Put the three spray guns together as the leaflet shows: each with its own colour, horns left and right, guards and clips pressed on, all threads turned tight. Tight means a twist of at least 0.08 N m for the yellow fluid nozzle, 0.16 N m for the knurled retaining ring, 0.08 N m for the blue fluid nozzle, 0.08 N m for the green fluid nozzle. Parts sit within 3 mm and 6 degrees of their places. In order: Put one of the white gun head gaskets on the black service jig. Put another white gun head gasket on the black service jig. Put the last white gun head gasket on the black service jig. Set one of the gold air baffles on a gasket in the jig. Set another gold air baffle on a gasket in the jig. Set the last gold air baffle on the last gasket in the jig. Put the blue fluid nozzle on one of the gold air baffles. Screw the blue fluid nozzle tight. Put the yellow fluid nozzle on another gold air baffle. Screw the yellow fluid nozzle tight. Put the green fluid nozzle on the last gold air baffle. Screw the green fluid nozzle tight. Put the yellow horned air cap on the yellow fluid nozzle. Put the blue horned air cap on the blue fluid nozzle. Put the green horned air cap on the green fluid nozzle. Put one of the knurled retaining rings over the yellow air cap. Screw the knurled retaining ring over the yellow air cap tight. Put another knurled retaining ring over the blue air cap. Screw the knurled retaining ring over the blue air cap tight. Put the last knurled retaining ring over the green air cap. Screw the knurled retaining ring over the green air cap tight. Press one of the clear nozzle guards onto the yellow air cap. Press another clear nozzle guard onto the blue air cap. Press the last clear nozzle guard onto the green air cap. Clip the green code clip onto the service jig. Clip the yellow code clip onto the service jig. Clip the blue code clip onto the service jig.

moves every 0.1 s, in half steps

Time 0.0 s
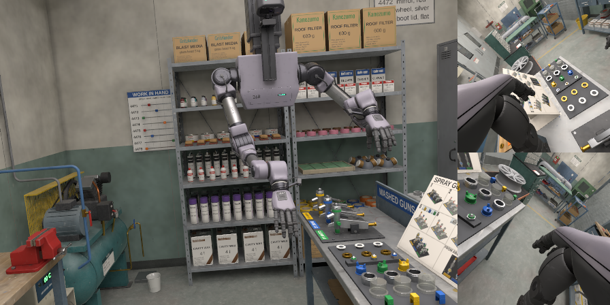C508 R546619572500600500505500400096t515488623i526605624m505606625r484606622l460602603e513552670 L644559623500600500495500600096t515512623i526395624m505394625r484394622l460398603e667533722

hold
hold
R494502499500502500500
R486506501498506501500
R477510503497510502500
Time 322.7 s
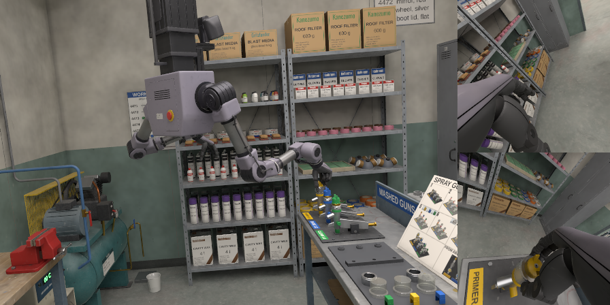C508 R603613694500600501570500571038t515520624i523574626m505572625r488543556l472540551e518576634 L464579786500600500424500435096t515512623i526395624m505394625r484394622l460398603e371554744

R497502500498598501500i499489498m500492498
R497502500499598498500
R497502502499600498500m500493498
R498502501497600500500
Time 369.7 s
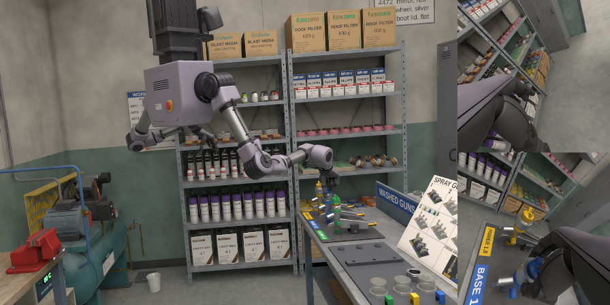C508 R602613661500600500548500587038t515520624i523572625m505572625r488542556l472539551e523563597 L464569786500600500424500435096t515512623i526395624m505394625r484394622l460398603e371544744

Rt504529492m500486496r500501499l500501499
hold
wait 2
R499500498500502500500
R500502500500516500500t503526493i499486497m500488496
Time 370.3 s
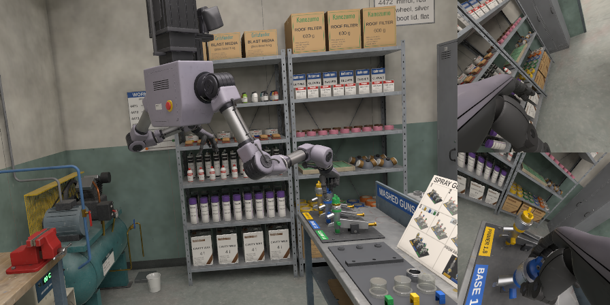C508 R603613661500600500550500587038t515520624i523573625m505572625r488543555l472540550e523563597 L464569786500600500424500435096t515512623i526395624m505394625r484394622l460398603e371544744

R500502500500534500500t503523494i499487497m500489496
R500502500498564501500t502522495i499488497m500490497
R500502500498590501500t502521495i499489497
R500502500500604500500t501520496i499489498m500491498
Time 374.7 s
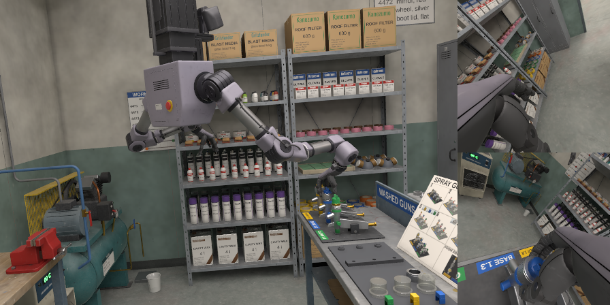C508 R603614660502600500432501573047t515515625i523577625m505577626r489540566l473538559e546553615 L464569786500600500424500435096t515512623i526395624m505394625r484394622l460398603e371544744

R498498501498400501500
R498494504500436503500
R497496502498476504500
R499498498
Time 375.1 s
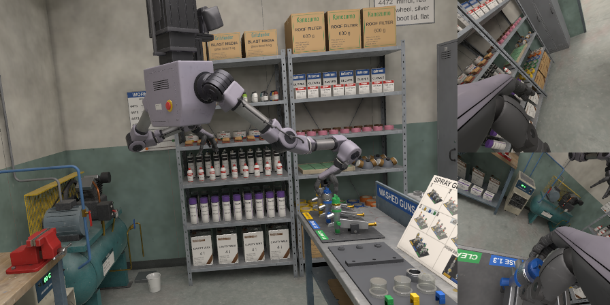C508 R602613660500600500409500542047t515515625i523577625m505578626r489540566l473538559e553545631 L464569786500600500424500435096t515512623i526395624m505394625r484394622l460398603e371544744

hold
Rt500502500i500499500m500498500
R498500501500502500500t500506500i500495500m500494500
R500500503500504500500
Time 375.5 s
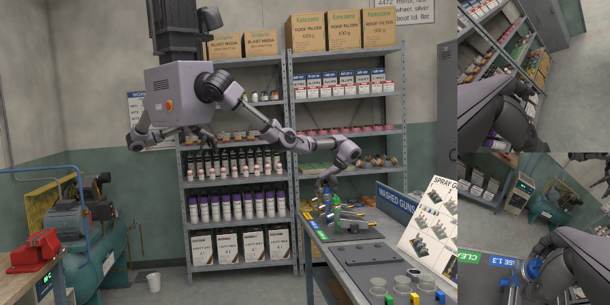C508 R602613660500600500410500543042t515518625i523575625m505574626r489540566l473538559e553545631 L464569786500600500424500435096t515512623i526395624m505394625r484394622l460398603e371544744

R498500501500506500500t500501500i500495500m500494500
R498500501500512500500t500502499i500499500m500498499
R500502500499548498500t500509498i500497499m500496498r500500499
R503500500499586498500t501517497i500495499m500494498r500500497l500500497
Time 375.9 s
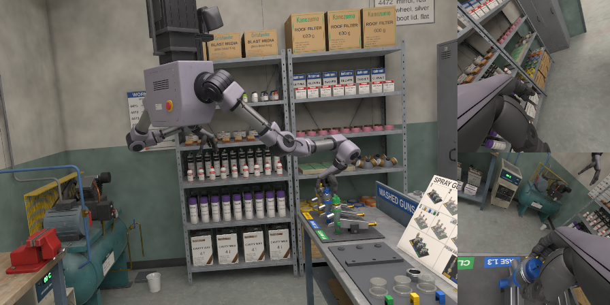C508 R603613661501600499423501564040t514518624i523574625m505572625r489540566l473538559e551548626 L464569786500600500424500435096t515512623i526395624m505394625r484394622l460398603e371543744

R500500497502604499500t502520496i499491498m500493498
R499500498503610500500t503518497r500500497
R499500498503610500500m500491498r500500497l500500498
R499500498502610499500l500500498
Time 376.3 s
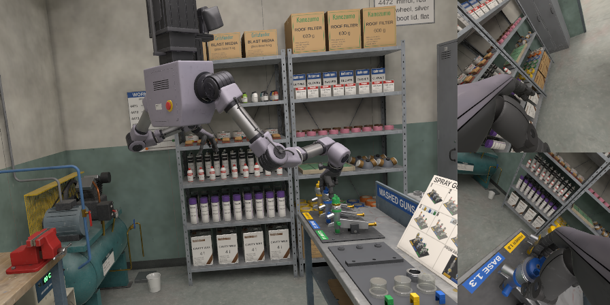C508 R603613661500600499494501600038t514520624i523574625m505572625r489540562l473538556e538557603 L464569786500600500424500435096t515512623i526395624m505394625r484394622l460398603e371543744

R499500498502610499500r500500497l500500498
R500500500502608499500
R500500500502608499500t504518496r500501497l500501498
R500500500502608499500
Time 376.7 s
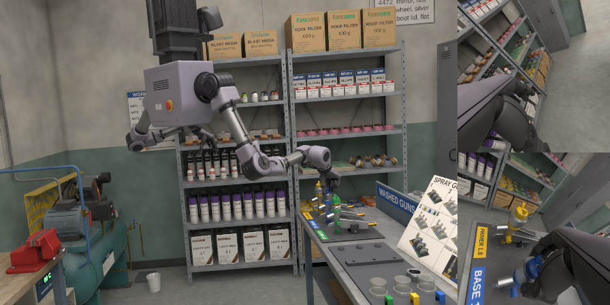C508 R603613660499600500568501573038t515520624i523574625m505572625r488541558l473538553e521565598 L464569786500600500424500435096t515512623i526395624m505394625r484394622l460398603e371543744

R501500502499610498500
R501500502499608498500i499490498r500501498l500501498
R501500502499608498500
R501500502499608498500
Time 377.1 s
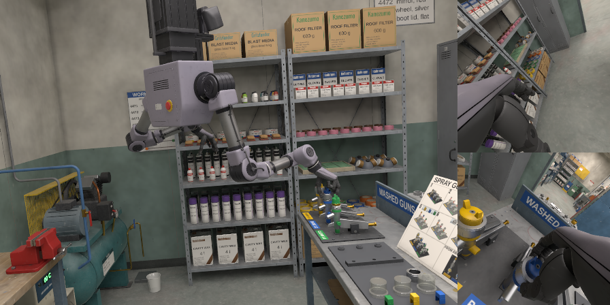C508 R603614660499600501600501501038t516519624i523573625m505571625r488542556l472539551e510570614 L464569786500600500424500435096t515512623i526395624m505394625r484394622l460398603e371544744

R502500503497610500500
R502500503497608500500
R503500500497610500500
R503500500497608500500
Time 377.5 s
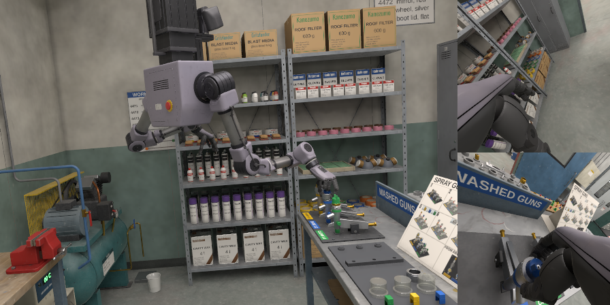C508 R603614660499600501570501428038t515518624i523573625m505571625r488542556l472539551e514567633 L464569786500600500424500435096t515512623i526395624m505394625r484394622l460398603e371544744

R503500500497608500500
R503498500497608500500
R503498500498610501500
R503498500498600501500
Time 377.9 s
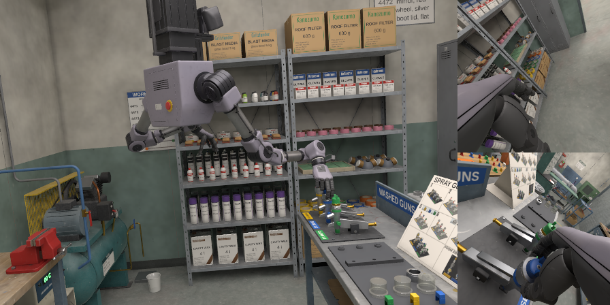C508 R603614660500600501496501400038t514519624i523573625m505571625r488542556l472539551e530557647 L464569786500600500424500435096t515512623i526395624m505394625r484394622l460398603e371544744

R504498499498566501500
hold
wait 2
R502500499
hold
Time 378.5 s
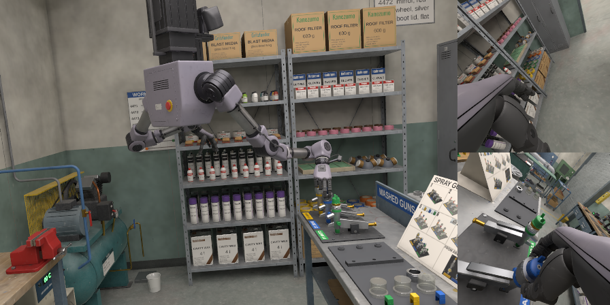C508 R602614660500600501478500403038t514519624i523573625m505571625r488542556l472539551e537551650 L464569786500600500424500435096t515512623i526395624m505394625r484394622l460398603e371543744

hold
hold
R504498499500498500500t504516497i499493499m500494498r500501500l500501500
Rt502507499i500497499m500497499
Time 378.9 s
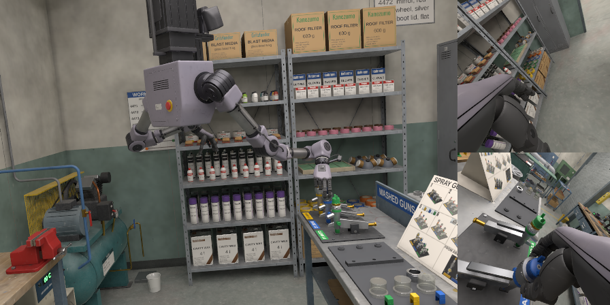C508 R602614660499600501478501402039t515519624i523573625m505572625r488542556l472540551e536552650 L464569786500600500424500435096t515512623i526395624m505394625r484394622l460398603e371543744

R506498498499496498500t500499500i500500499m500501500r500499500l500499500
R506498498499488498500i500501500r500499500l500499500
R504500499500452500500t500499500
R503500500500412500500i500501501m500501500
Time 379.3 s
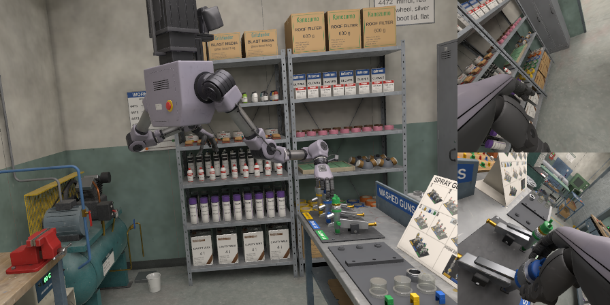C508 R604614660500600501503501400043t515516624i523574625m505574626r488542556l472539551e533555648 L464569786500600500424500435096t515512623i526395624m505394625r484394622l460398603e371543744

R498502501500396500500t500498500i500502500m500501500
R498500501500392500500t500498500m500502500
R500500500499392498500
R500500500499392498500m500502500r500500502l500500501
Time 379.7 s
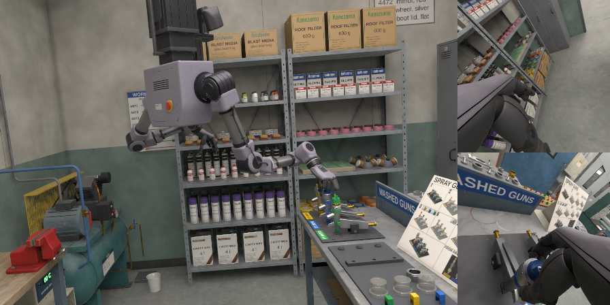C508 R603614661499600500574500433046t515515624i523576625m505576626r488542556l472539551e517566637 L464569786500600500424500435096t515512623i526395624m505394625r484394622l460398603e371543744

R499500498500390500500t500501500i500501500m500502499r500499505l500499504
R500500500502390499500r500499505l500499505
R500500500502390499500m500501500r500499506l500499505
R498500501502392499500r500499505l500499504
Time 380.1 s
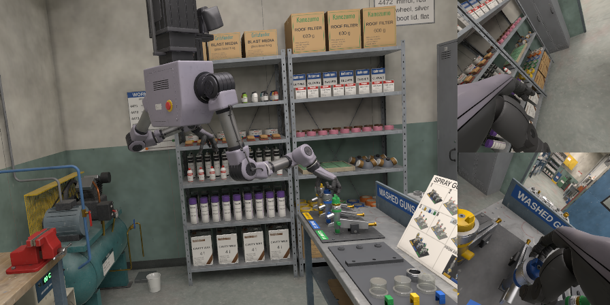C508 R603614661499600499600501508047t515515624i523577625m505578625r489540563l473538557e509570619 L464569786500600500424500435096t515512623i526395624m505394625r484394622l460398603e371543744

R500498500503390500500
R500498500503392500500r500500502l500500502
R500500500503392500500
R498500501501390502500
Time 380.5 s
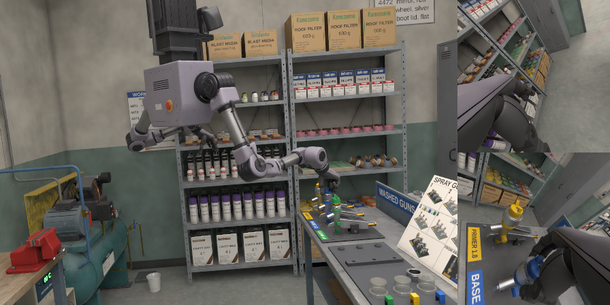C508 R603614661500600499562501579047t515516624i523577625m505578626r489540565l473538559e518566601 L464569786500600500424500435096t515512623i526395624m505394625r484394622l460398603e371543744

R500498500501392502500
R500498500501394502500
R500498500502390503500
R501496502502394503500
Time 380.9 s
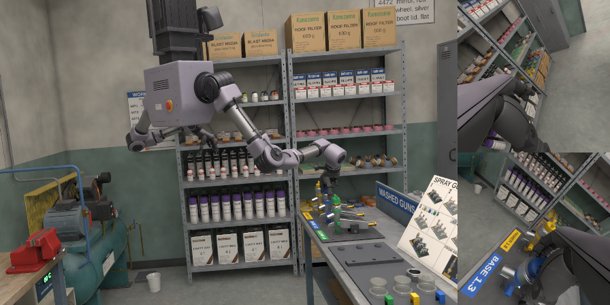C508 R602614660501600499486501599047t515516624i523577625m505578626r489540566l473538559e534559600 L464569786500600500424500435096t515512623i526395624m505394625r484394622l460398603e371543744

R501496502501390502500
R500498500500392503500
R500498500500392503500
R500496503500400503500
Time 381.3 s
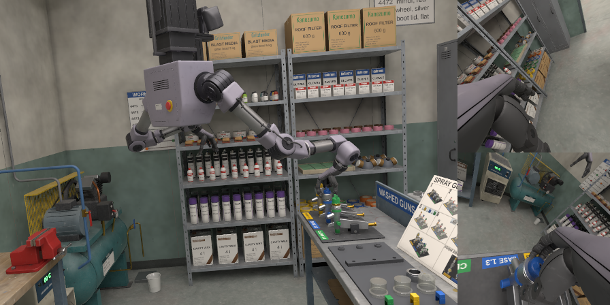C508 R603614660502600501419501559047t515516624i523577625m505578626r489540566l473538559e549550621 L464569786500600500424500435096t515512623i526395624m505394625r484394622l460398603e371544744

R497496502500434503500
R497496502
hold
hold
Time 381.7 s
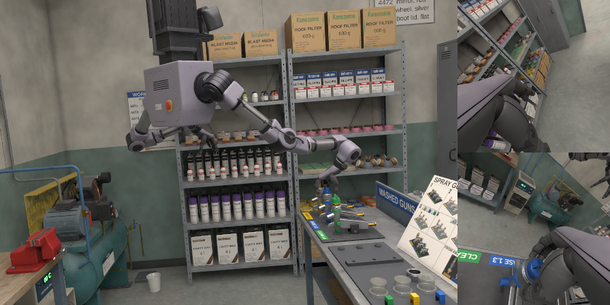C508 R602614660500600501409500542047t515516624i523577625m505578626r489540566l473538559e553545631 L464569786500600500424500435096t515512623i526395624m505394625r484394622l460398603e371544744

hold
hold
Rt500504500i500498501m500496500
R500500500500504500500t500505500i500496501m500495500
Rt500505500i500496500m500495500
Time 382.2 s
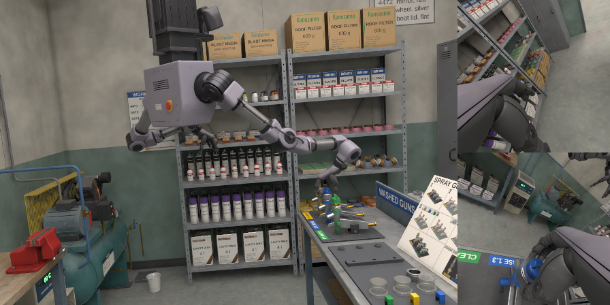C508 R603613661500600500410500544043t515517624i523575626m505575626r489540566l473538559e553545631 L464569786500600500424500435096t515512623i526395624m505394625r484394622l460398603e371543744

R497500500500512500500t500499500i499494500m500494500
R500500500500548500500t501501500i500498500m500499500
R502502499500586500500t501509499i500496500m500497499r500500499
R500502497500604500500t502517497i500494498m500496498r500500497l500500497
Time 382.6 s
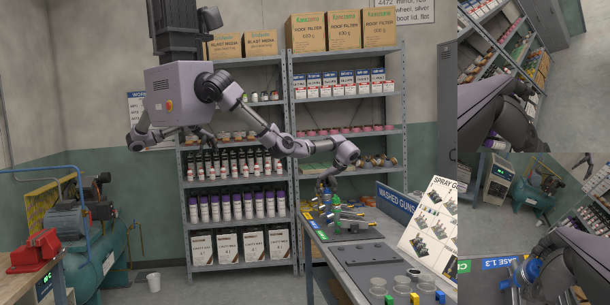C508 R603614661501600500430501571041t515518625i523573626m505573626r489540565l473538559e548551620 L464569786500600500424500435096t515512623i526395624m505394625r484394622l460398603e371543744

R500500500500610500500t502519496i499491498m500492497
R500500500502608499500r500500497
R500500500502610499500t502518496i499489498m500491497r500500497l500500498
R500500500502608499500l500500498
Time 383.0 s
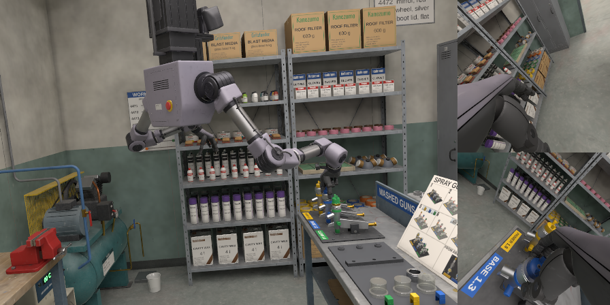C508 R603614661500600498505502600038t514520624i523573625m505573625r489540561l473538556e533559599 L464569786500600500424500435096t515512623i526395624m505394625r484394622l460398603e371543744

R502500499502606499500r500500497l500500498
R502500499502608499500
R503500500500610497500r500501497l500501498
R503500500500610497500
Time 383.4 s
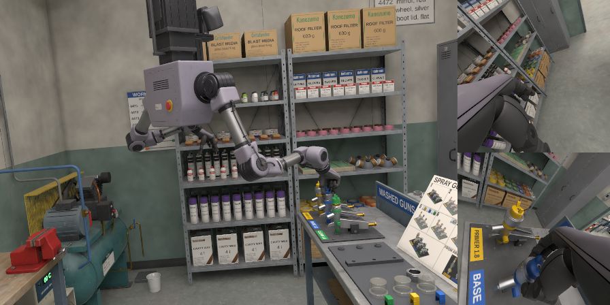C508 R603614661499600500575501566038t514520624i523573625m505572625r489540558l473538554e517567601 L464569786500600500424500435096t515512623i526395624m505394625r484394622l460398603e371544744

R503500500499610498500
R503500500497608500500r500501499l500501498
R503500500496608498500
R502500499496608498500
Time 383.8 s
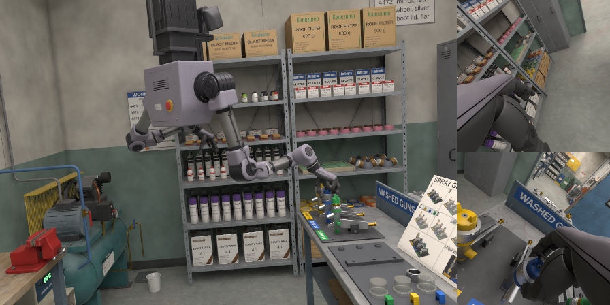C508 R603614661499600501600501491038t514519624i523572625m505572625r488542557l472539551e509570620 L464569786500600500424500435096t515512623i526395624m505394625r484394622l460398603e371544744

R502500499497610500500i499491498m500492498r500501499l500501499
R502500499497608500500
R502500499497608500500
R502500499497608500500
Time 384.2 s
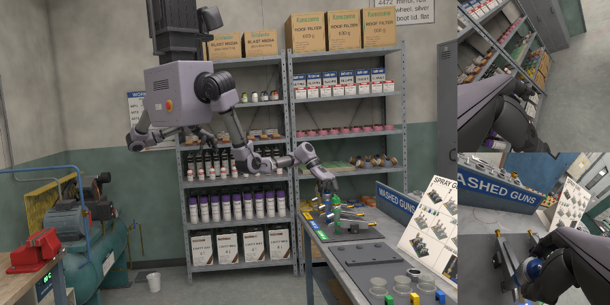C508 R603614660500600501561501421038t513519624i523572625m505572625r488543556l472540550e517565638 L464569786500600500424500435096t515512623i526395624m505394625r484394622l460398603e371544744

R502498499498606501500
R502498499498608501500
R502498499498602501500t504519496
R502498499498566501500
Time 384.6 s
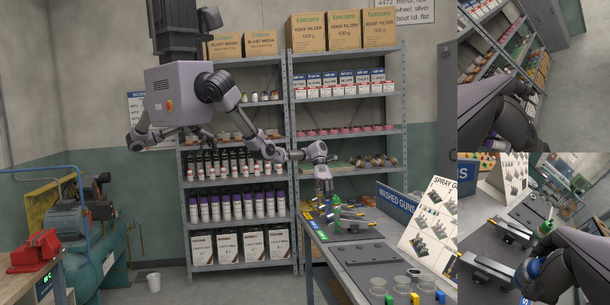C508 R603614660500600501488501401038t513519624i523572625m505572625r488543556l472540550e534554649 L464569786500600500424500435096t515512623i526395624m505394625r484394622l460398603e371544744

R502498499498524501500
hold
hold
R502498499500498500500t503514498i499493499m500494499
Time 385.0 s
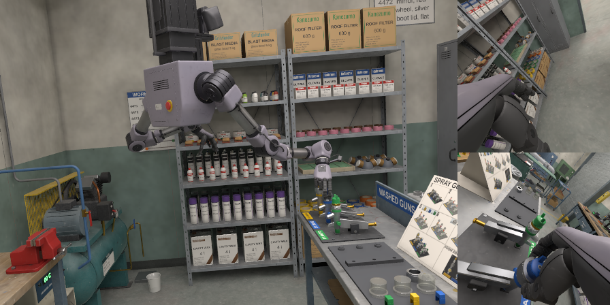C508 R603614660500600500478500403038t514519624i523572625m505572625r488543556l472540550e537551650 L464569786500600500424500435096t515512623i526395624m505394625r484394622l460398603e371543744

R502498499500496500500t501505500i500498500m500498500
R503498500500496500500t500499500i500501500m500501500
R503500500500488500500
R503500500500452500500i500501500
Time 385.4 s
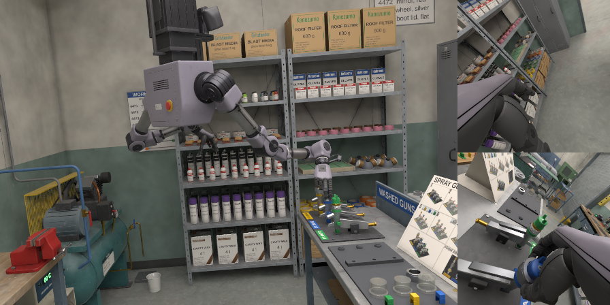C508 R603614660500600501483501402042t514517624i523574625m505574626r488543556l472540550e536552650 L464569786500600500424500435096t515512623i526395624m505394625r484394622l460398603e371543744

R500500500500414500500t500499500i500501500m500500499
R497502500500398500500t500497500i500503500m500502500
R498502501500390500500m500503500
R500500500499392498500m500502500
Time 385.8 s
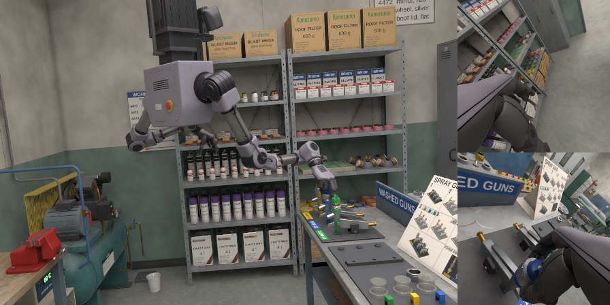C508 R603614661499600500551501414046t514515624i523576625m505576625r488543556l472540550e520564640 L464569786500600500424500435096t515512623i526395624m505394625r484394622l460398603e371543744

R498500501500392497500t500501500i500501500m500502500r500499502l500499502
R497502500502392499500t501501500i500501500r500498506l500499504
R500500500502392499500r500497506l500499505
R500500500502390499500t501501500r500499506l500499505
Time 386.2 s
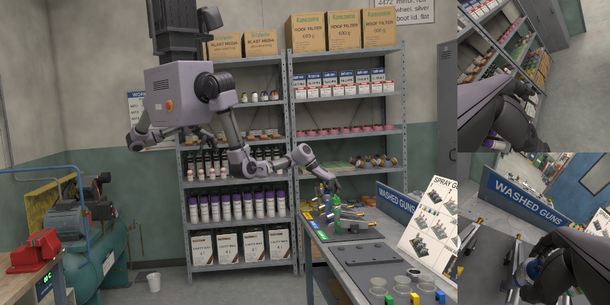C508 R603614661499600499598500479047t514515624i523577625m505578625r489540561l473539554e510570623 L464569786500600500424500435096t515512623i526395624m505394625r484394622l460398603e371543744

R498500501502394499500r500500504l500499504
R498500501501394502500l500499503
R500500500501394502500r500500502
R500500500503392500500
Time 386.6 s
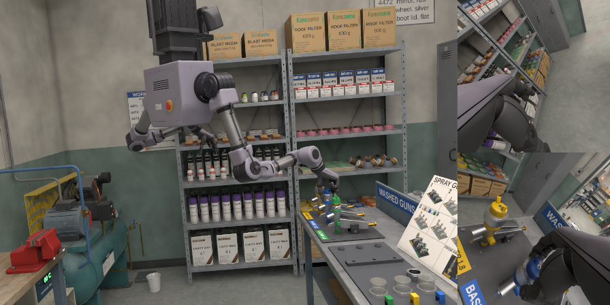C508 R603614661500600498583501556047t515516624i523577625m505578625r489540565l473538558e514568605 L464569786500600500424500435096t515512623i526395624m505394625r484394622l460398603e371543744

R497500500504392502500l500500501
R498498501502392503500r500500501
R500498500501390502500
R501496502502392503500
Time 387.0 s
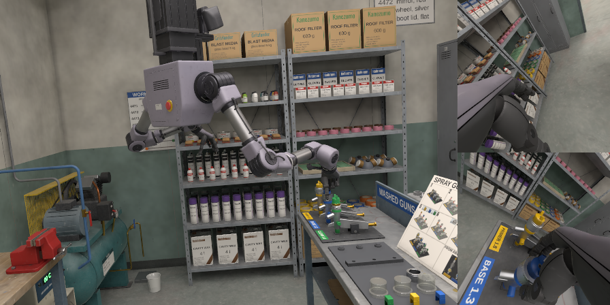C508 R603614660501600498516501599047t515516624i523577625m505578625r489540566l473538559e530560598 L464569786500600500424500435096t515512623i526395624m505394625r484394622l460398603e371543744

R498498501502392503500
R498498501501392502500
R498498501500392503500
R500498503500392503500
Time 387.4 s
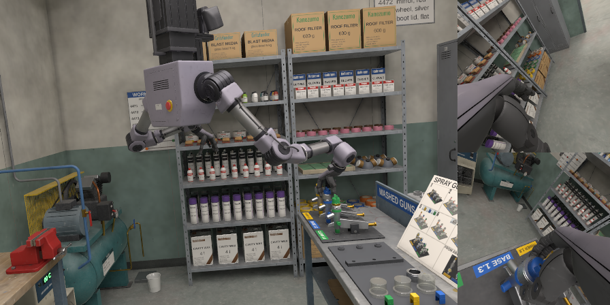C508 R603614660502600500440501580047t515516624i523577625m505578625r489540566l473538559e546553615 L464569786500600500424500435096t515512623i526395624m505394625r484394622l460398603e371544744

R500496503500398503500
R497496502500436503500
R497496502498476504500
R496500498
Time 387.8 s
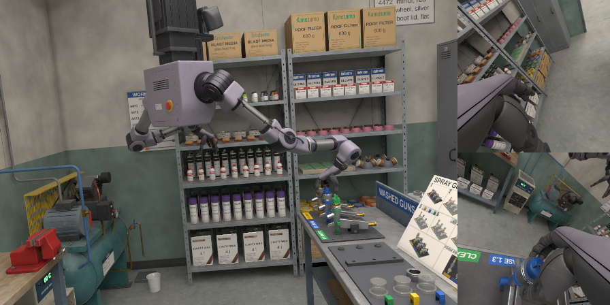C508 R603614661500600501410500543047t515516624i523577625m505578625r489540566l473538559e553545631 L464569786500600500424500435096t515512623i526395624m505394625r484394622l460398603e371544744

hold
R498500501500500500500
hold
Rt500503500i500496500m500496500
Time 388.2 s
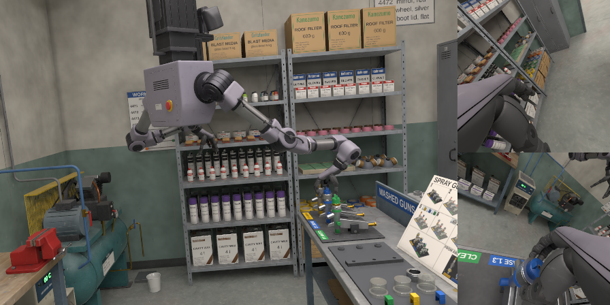C508 R602614661500600500409500542047t515516624i523577625m505578625r489540566l473538559e553545632 L464569786500600500424500435096t515512623i526395624m505394625r484394622l460398603e371544744

R500500500500502500500t500505500i500495500m500495500
R500500500500504500500t500501500i500495500m500495500
R499500498500506500500t500499500i500495500m500495500
R500502500500528500500t500504500i500498500m500499500
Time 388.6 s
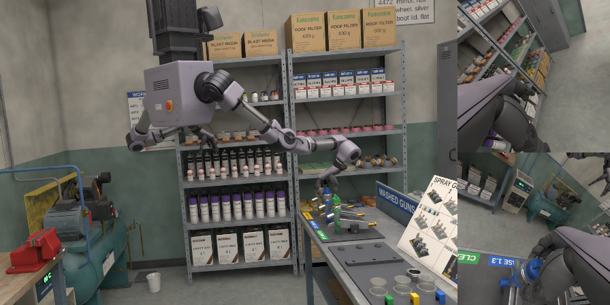C508 R602614661500600500412500547042t515516624i523572626m505572626r489540566l473538559e552545631 L464569786500600500424500435096t515512623i526395624m505394625r484394622l460398603e371543744

R502502499499570498500t501512498i500496499m500497498r500500498l500500499
R503500498500598500500t502519497i500494499m500495498r500500497l500500497
R499500498503608500500t502518497i499491498m500492498
R500500500502608499500t503517497i499489498m500491498r500500497
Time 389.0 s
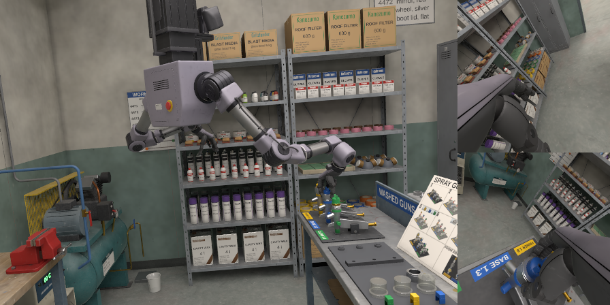C508 R603614660501600499465501594038t514520624i523574626m505573625r489540563l473538556e543555610 L464569786500600500424500435096t515512623i526395624m505394625r484394622l460398603e371543744

R500500500502608499500r500500497l500500498
R500500500502608499500l500500498
R500500500502606499500r500500497l500500498
R500500500502606499500l500501498
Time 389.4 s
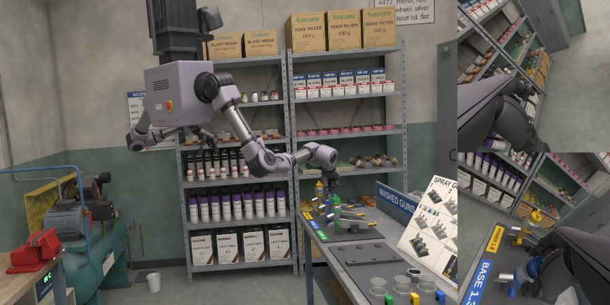C508 R603614661499600499543501590038t514520624i523573626m505572625r489540560l473538554e527562597 L464569786500600500424500435096t515512623i526395624m505394625r484394622l460398603e371543744

R500500500502608499500
R503500500500608497500r500501498l500501498
R503500500499612498500
R503500500499608498500
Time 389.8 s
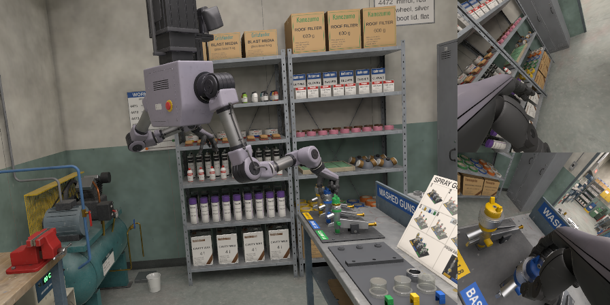C508 R603614660499600500595501531038t515519624i523573626m505572625r488541557l472539552e512569607 L464569786500600500424500435096t515512623i526395624m505394625r484394622l460398603e371544744

R503500500499608498500r500501498l500501499
R503500500497608500500
R503500500497608500500
R503500500497608500500
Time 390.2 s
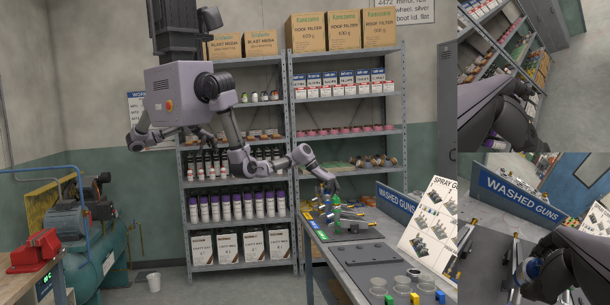C508 R603614660499600501588502452038t514519624i523572625m505571625r488542556l472540551e511569627 L464569786500600500424500435096t515512623i526395624m505394625r484394622l460398603e371544744

R501500502497608500500
R501500502497608500500
R503500500497608500500
R503498500497608500500
